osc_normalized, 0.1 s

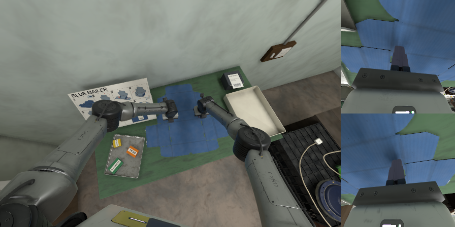R 571 -104 36, 0 0 -100, 35 -94 0, 0. L 499 83 36, 0 0 -100, 36 -93 0, 0. Base. Head 13 69. Camera 214 13 883, 35 8 -93, 23 -97 0

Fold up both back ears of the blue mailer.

[0.000, 0.001, -0.039, 0.000, 0.000, 0.015, 1.00, 0.000, -0.001, -0.039, 0.000, 0.000, 0.000, 1.00, 0.000, 0.000, 0.000, 0.000, 0.000]
